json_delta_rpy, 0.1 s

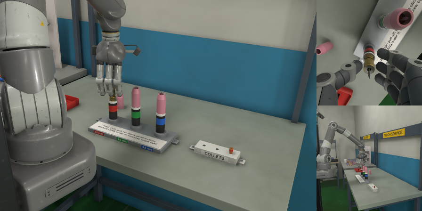R 468 210 151, 0 0 -100, -80 -61 0, 28, tips 0 -27 176, 30 24 178, 0 24 178, -30 24 178. Camera -243 -601 570, 70 58 -41, 65 -76 3

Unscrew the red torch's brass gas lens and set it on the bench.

{"arm": {"rotation": {"roll": 0.1, "pitch": 0.0, "yaw": -3.7}}}
